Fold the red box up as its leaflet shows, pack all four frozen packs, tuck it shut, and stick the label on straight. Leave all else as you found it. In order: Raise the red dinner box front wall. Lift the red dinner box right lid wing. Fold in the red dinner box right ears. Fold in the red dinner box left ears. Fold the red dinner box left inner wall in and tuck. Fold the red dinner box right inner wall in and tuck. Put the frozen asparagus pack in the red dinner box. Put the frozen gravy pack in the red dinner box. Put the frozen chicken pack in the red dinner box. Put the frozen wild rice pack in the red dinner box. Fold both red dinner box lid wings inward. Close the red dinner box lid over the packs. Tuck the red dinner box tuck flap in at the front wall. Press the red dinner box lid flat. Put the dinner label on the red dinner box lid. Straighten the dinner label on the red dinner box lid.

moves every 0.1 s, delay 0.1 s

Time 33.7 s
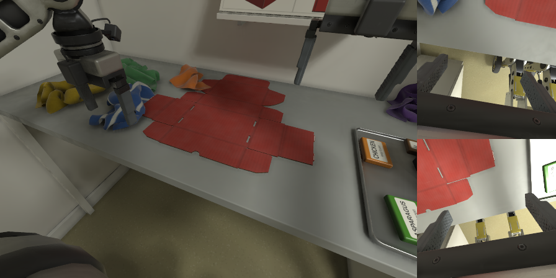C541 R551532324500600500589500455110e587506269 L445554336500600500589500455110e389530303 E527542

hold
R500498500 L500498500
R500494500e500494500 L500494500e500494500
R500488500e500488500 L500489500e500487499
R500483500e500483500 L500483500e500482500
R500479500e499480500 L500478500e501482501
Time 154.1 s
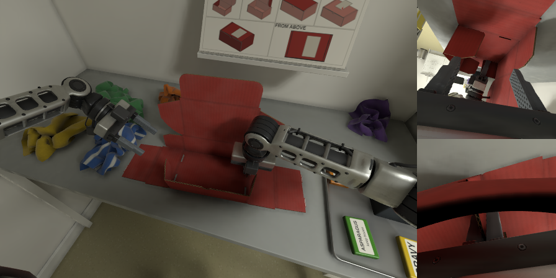C548 R528625331503599515597500476002e586567282 L454600340574564480523504597075e386549287 E509549

hold
hold
hold
L500500500
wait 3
R500509498 L499501526503499499505
R500511498 L500501548506498499507e524505525
R500511498 L507504540506498499500e523505524
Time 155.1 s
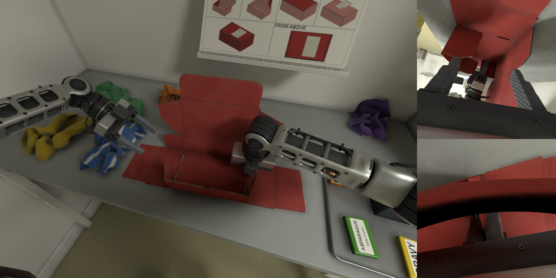C548 R528625331503599516597500476003e586567282 L454600350575564484521500598082e392551292 E509549

L514511520504499499500e515506512
L522524505502499500500
L527535498
L523542496
L513543498
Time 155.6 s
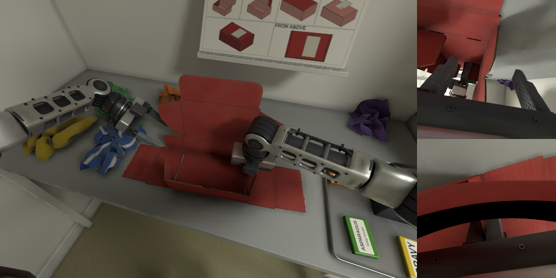C548 R528625331503599516597500476003e586567282 L464612354576564487520496598082e400558296 E509549

L506532499
L502519500
L500509501
L499504501500500500481
L498504496
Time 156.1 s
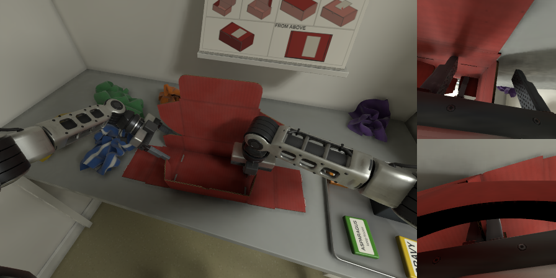C548 R528625331504599516597500476002e586567282 L466623354576564487520496598082e404562297 E509549

L498504492500500501473
L497504490
L497504489501500500480
L497504489
L497504489
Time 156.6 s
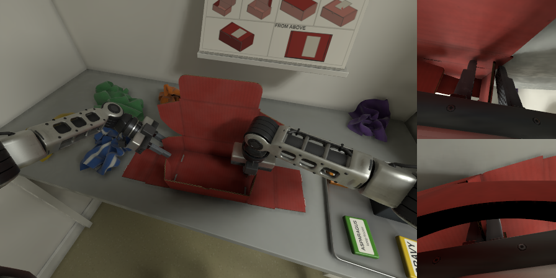C548 R528625331504599516597500476002e586567282 L465623349576564488519495598024e399562293 E509549

L498504492
L500503495499501501530
L504498487e491494496
L508494478499500501538
L513491476500500500500
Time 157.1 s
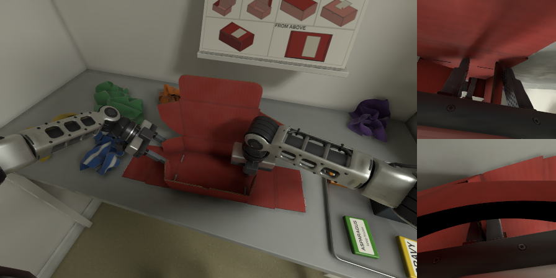C548 R528625331503599516597500476002e586567282 L466623343576564488520496598068e394560289 E509549

L516492477
L519494483
L523494490499501500510
L526495496
L526495499
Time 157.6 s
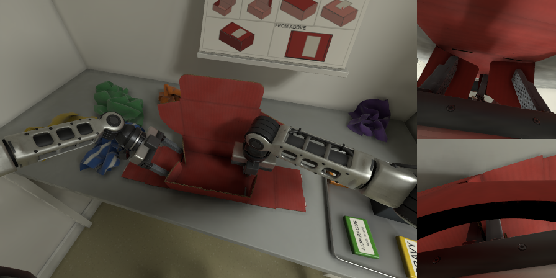C548 R528625331502599515597501476002e586567282 L476619334575565488520496598083e393559288 E509549

L517497501
L504497502500500500491
L484490504
L466480506
L459475507
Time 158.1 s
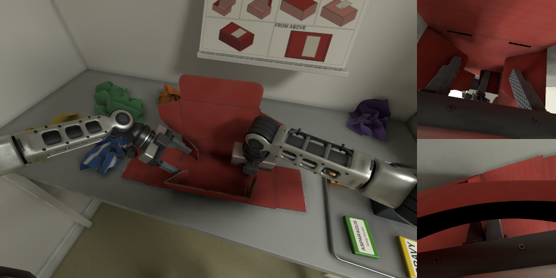C548 R528625331503599515597501476002e586567282 L476614335575565487520496598074e390556287 E509549

L459475508
L461475509e485480491
L463476509502502499496
L470485504512512498500
L478495499523523497494
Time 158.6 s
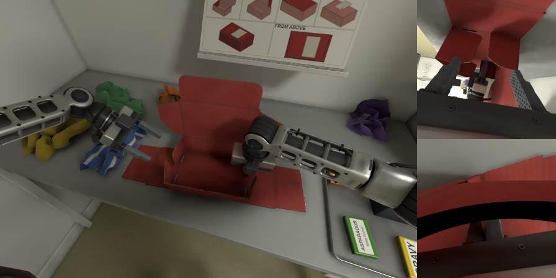C548 R528625331503599515597500476002e586567282 L455601338576564488523491597070e383548282 E509549

L481499497528527497500
L482499497528528497494
R500511499498500501500 L482499497529528497500
R500511499499500501500 L482500497529528497496
L481500498529528497500
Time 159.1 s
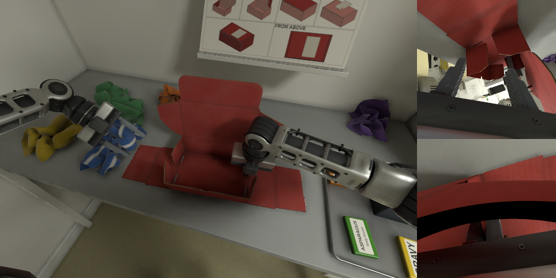C548 R528625331503599515597501476002e586567282 L444599336572568485563446556055e380546278 E509549

L482500498528528497495
L482499497528528497500
L483499498527526497500
L490500500517516498500
hold
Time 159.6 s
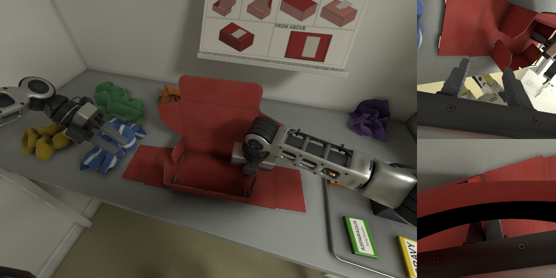C548 R528625331503599516597501476002e586567282 L434599334568572486571430488050e377544274 E509549

L500501501500501500500
hold
hold
R500510499499500502500 L493520501499499499506
R500510499500500505500 L487539500499499498509e504510502
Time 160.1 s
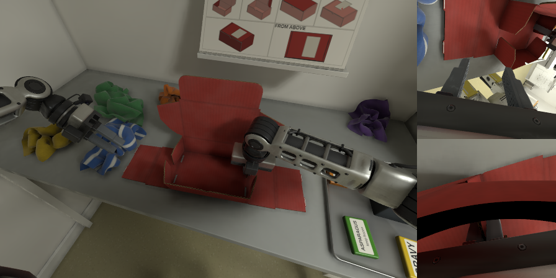C548 R528625331502599516597501476002e586567282 L433602334569571486570430486056e378545274 E509549

R500510499500500506500 L496544498499499498500
R500510499500500506500 L509537498
L515524497500500499500
L515510498
L515504498
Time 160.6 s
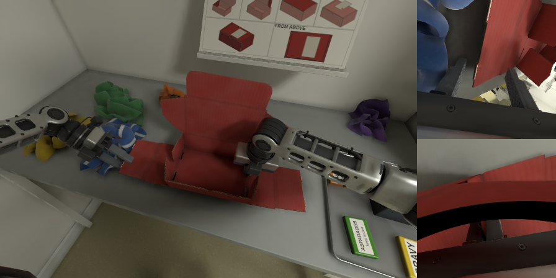C548 R528625331496598517597508477002e589568280 L436618332571569486568428487059e381552276 E509549

L514503498
L509502499
L503500501500499500492
R500511499499500499500 L500493501
R500511499498500496500 L499486501500500500460
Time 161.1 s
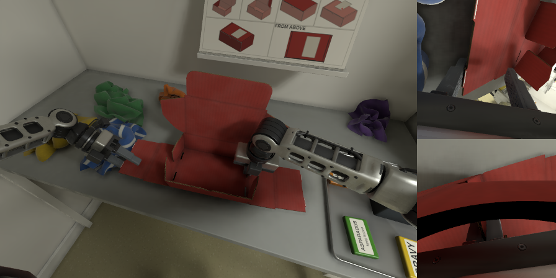C548 R528625331497599517597507476002e589568280 L440617332571569487568428487051e381552276 E509549

R500511499498500495500e493499506 L502484501500501500460
R500511499498500496500 L505485500499500500478
L503491501
R501511499499499498500
R501511499499499497500 L499499502500500500500
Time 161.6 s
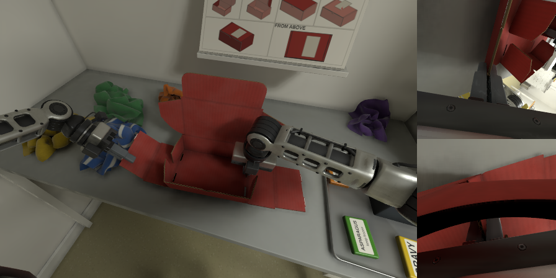C548 R528625331500599516597503476003e587566282 L441611331571569486568428487002e379549275 E509549

L500498502500500501500
L505488500501500505500
L512477499502500510500
L518475498503500515500
L521477497503500518500
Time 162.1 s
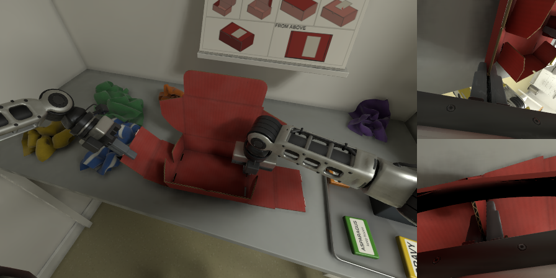C548 R528625332500599516597503476003e587566282 L445603331558580489579441485002e378545276 E509549

L524481496503501519500
L524484496504501521500
L525487496504500523500e521501532
L527489496504500524500
L527492496504501524500
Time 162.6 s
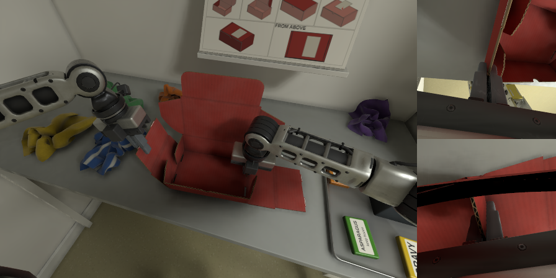C548 R528625331503599516597501476002e586566282 L459595328520598496596479482002e388545290 E509549

L527496496504501524500
L528498495504500525500e553500542
L527499495504500524500e554491538
L517499498502500515500e535488523
L506500500500500504521e511491508
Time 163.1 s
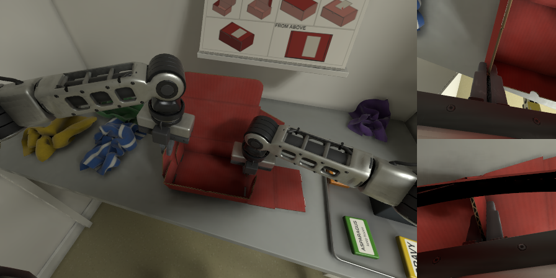C548 R528625331503599516597501476002e586566282 L472593326479598504596521482002e412543310 E509549

Le500492502
hold
L501501501500500500500
L500498500500500498505
L498482501498500491500
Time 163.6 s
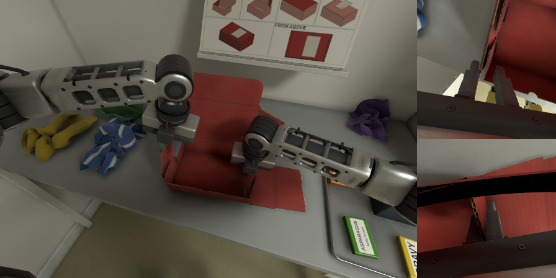C548 R528625331503599516597501476002e586566282 L472592326480598504596520482028e412541310 E509549

L494467502496500482490
L480477504494501475500
L465496507494501472491
L454505510494500471500
L451507511494500471500
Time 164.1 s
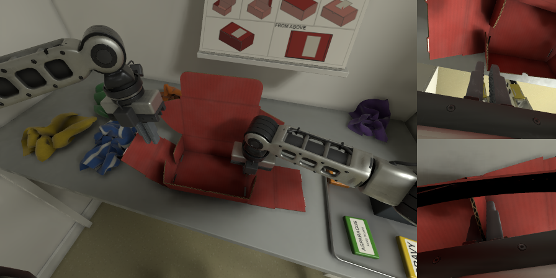C548 R528625331503599516597501476002e586566282 L458584328526597494595474482009e386539290 E509549

L453512510494500472500
L457517509494500473490
L460523509495500473500
L464526509496500475500
L478517505498500485500
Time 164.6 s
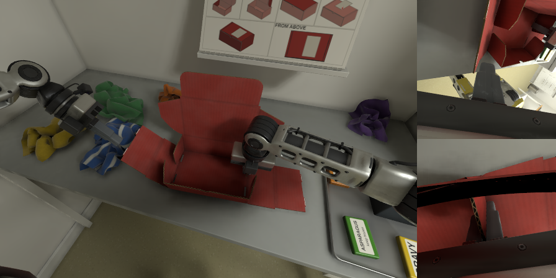C548 R528625331503599516597501476002e586566282 L434594333570570486569429487000e376539273 E509549

L494506502499500495500
hold
hold
hold
L500500500
L501510502500500497500e502502504
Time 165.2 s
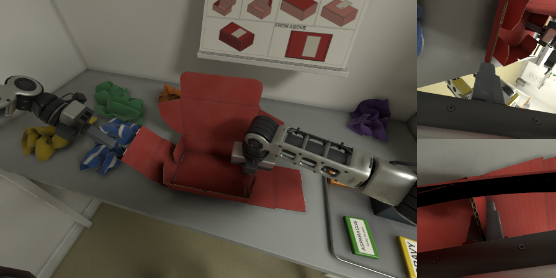C548 R528625331503599516597501476002e586566282 L433595333573567486566426488000e376540273 E509549

L504529505499500491500
L508540506498500490500
L512541503
L522536499500500501500
L536532493501500504500
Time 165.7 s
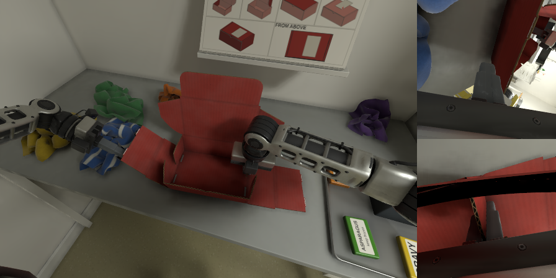C548 R528625331503599516597501476002e586566282 L437612335580558485557419489000e382550279 E509549

L538520492501500502500
L530504494500500498500
L522493496499500496500
L518488497499500496500
L517487497500500499500e499494503
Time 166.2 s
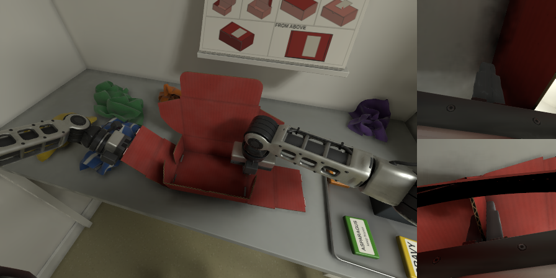C548 R528625331503599516597501476002e586566283 L453616331580557484556418489000e384554280 E509549

L518488497500500502500
L519488497500500502525
L517487497
L517487497500500500527
L518491497501500503500
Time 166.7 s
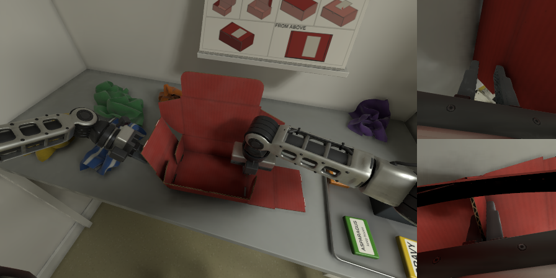C548 R528625331502599516597502476002e586566282 L462609329579559485558419489037e383550281 E509549

L520497497501500507511
L520502497501500509500
L521507497502500511513
L524513496502500512500
L522514499504500514500
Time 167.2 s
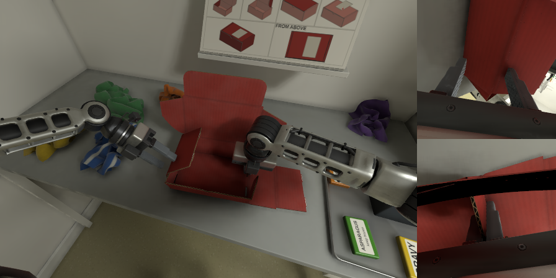C548 R530625332504599515597500476003e586566283 L471609328569571487570430486061e386549286 E509549

L515513506506500516497
L510512511508500518492
L505511515509499519500
L501512514508498516500e514495517
L499511509
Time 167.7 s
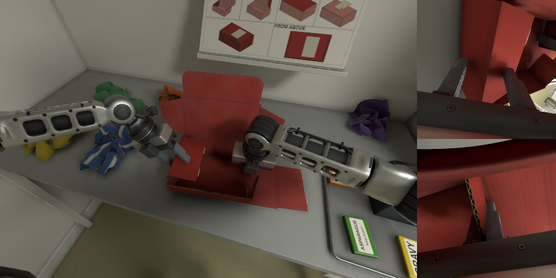C548 R529625332504599515597500476003e586566283 L477610332547588498586454478056e392547295 E509549

hold
hold
hold
hold
L499514508507496513490
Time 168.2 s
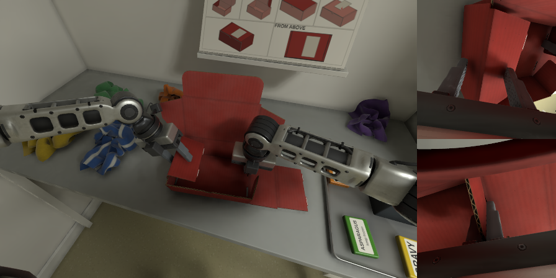C548 R529625332504599515597500476003e586566283 L477610332545589499587455478055e393547296 E509549

L501518513513494521483
L498526518516493523500
L497534524518493522490
R500502503499500500500 L500503504499500500490
L500504504500500500490
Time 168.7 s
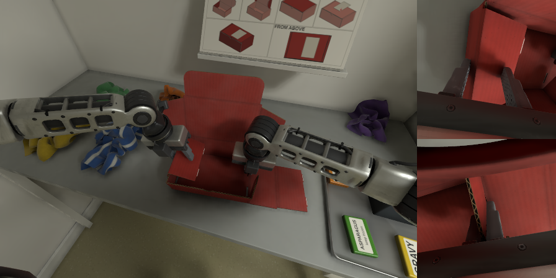C548 R529625332504599516597500475003e586566283 L478610334529595512594474477047e397546300 E509549

R500502503 L501505504501500501490
L501505500501500503490
L501505500501500502500
L501505500
hold
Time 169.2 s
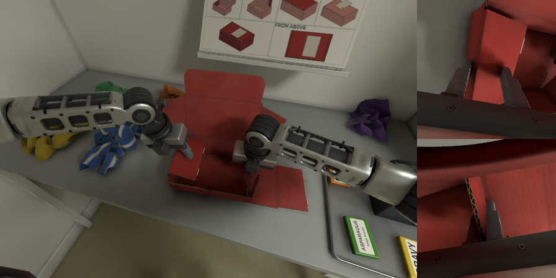C548 R530625332505599515597499474002e586566282 L478609334530595512594473478043e397545299 E509549

hold
hold
hold
L501505500
hold
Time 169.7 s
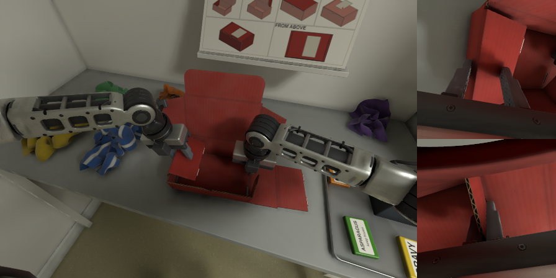C548 R530625332505599515597499474002e586566283 L478609334529595512594474478043e397545299 E509549

hold
hold
hold
hold
hold
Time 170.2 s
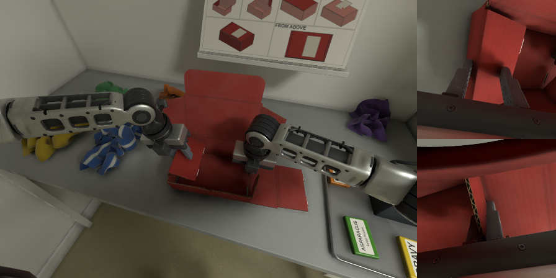C548 R530625332505599515597499474002e586566283 L478609334529595512594474478042e397545299 E509549

hold
hold
hold
hold
hold
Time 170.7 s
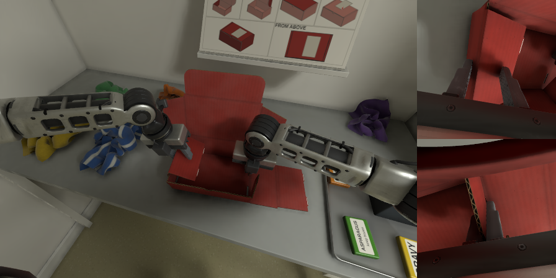C548 R530625332505599515597499474002e586566283 L478609334529595512594474478041e397545299 E509549

R499504500 L502506500501501500514
R499505500 L502506500502499500503
L501507498501492500500
L497505498500484501500
L496505496500480501500
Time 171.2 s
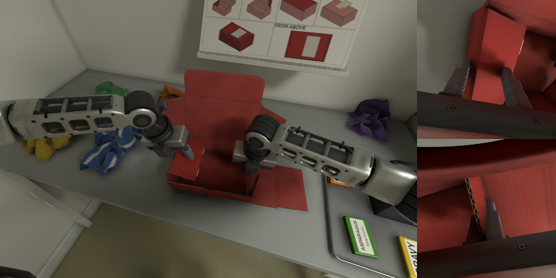C548 R530625332505599515597499474002e586566283 L478610334527595517596475485047e397546299 E509549

R498505500 L495504495500479502505
L495504494499478503500
L495504494498478503507
L495504494498478504500e508503505
L494503494498478504508
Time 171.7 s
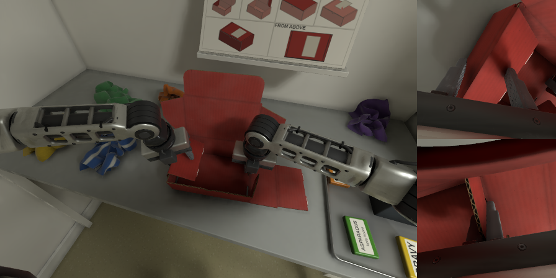C548 R529625332505599515597499475002e586566283 L477610331516595525595478524058e399549300 E509549

L494503493498478504500
L494503492498479504515
R500505500 L494504491497480505500
L495503490497480504516
L494503488497479504500
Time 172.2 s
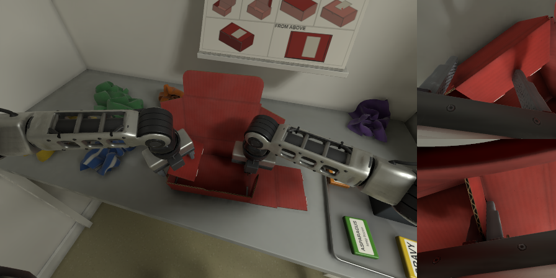C548 R529625332505599515597499475002e586566283 L475611327500597526579485559096e404553302 E509549

L496502488497479503500
L499503490498480502500e510506504
L501504492498482501500e511505504
L500504495498489501500
L498505497498496501492
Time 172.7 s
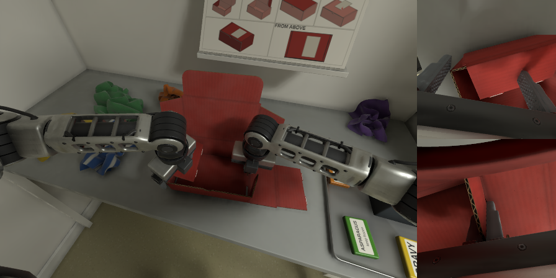C548 R529625332504599515597500475002e585566283 L475610322490597523554486583100e409555303 E509549

L498504500
L499504502499500501488
L500504504
L502504507499499500484
L503504508500499499500
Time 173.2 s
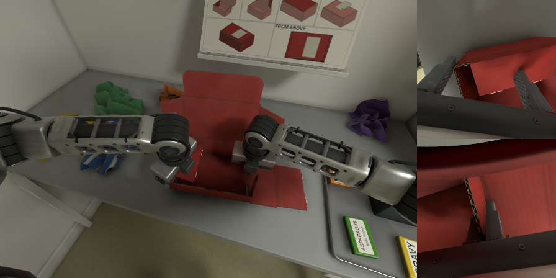C548 R529625333505599515597500474003e586566283 L476610322490597524554485583086e409556304 E509549

L503505508500499499500
L502507507
L501509506
L499512505
L498513505499499500504
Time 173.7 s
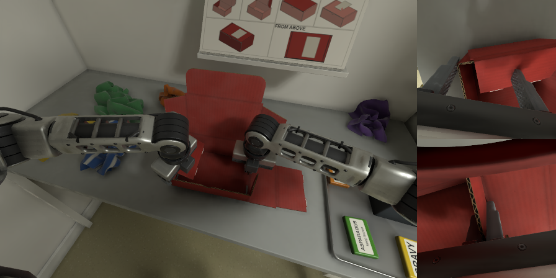C548 R530625333505599515596500473003e586566283 L476610324491596526554483583078e409556304 E509549

L498513504
hold
L498512504
hold
R498505498 L498512504
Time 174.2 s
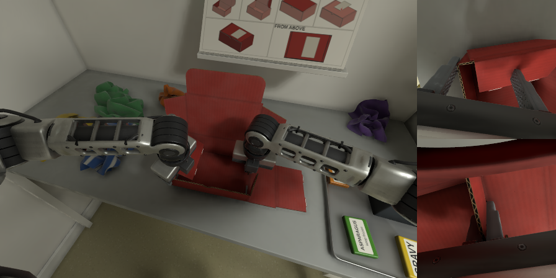C548 R530625333505599516596500473003e586566283 L476611324491596527553481582077e408556303 E509549

hold
hold
R498510498 L498506503499505499514
R498515498 L498500503501511498505
R498516498 L497497504503513497500
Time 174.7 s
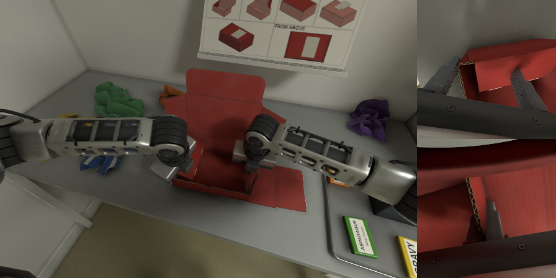C548 R530625333505599516596500473003e585566283 L475611324494595529557479579089e406555302 E509549

R498516498 L496495504505513495500
L497496504506511494500
L499498504507508493493
L502499504506505494500
L503500505504502496500
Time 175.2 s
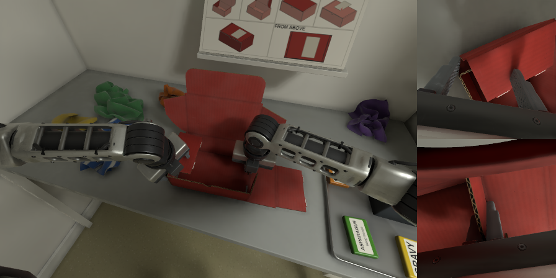C548 R530625333505599516596500473003e586566283 L474608325510591540568464564076e397553296 E509549

L502501506502501498500
R498517498 L503501506
hold
hold
L504502505500501499503
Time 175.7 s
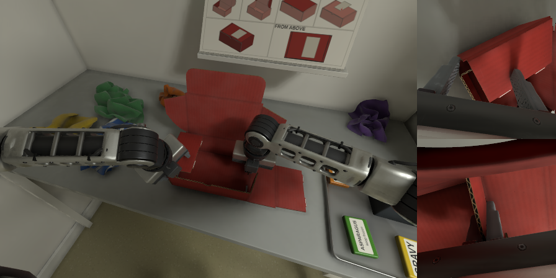C548 R530626333505599516596500473003e586566283 L475608326512590542569462562076e396553296 E509549

L505502505499503500500
L505502504499504501500
L505502504499503501500
hold
L504501504
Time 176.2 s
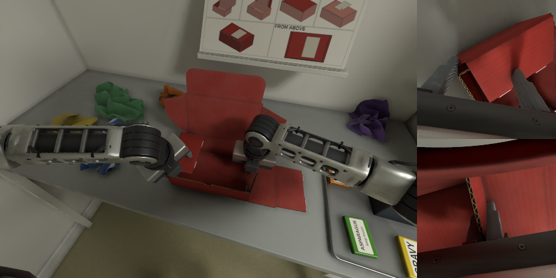C548 R530625333505599516596500473003e586566283 L475609326512591539572465560081e398553297 E509549

L504501504500501499503
hold
L503501503501500499495
L502501503
hold
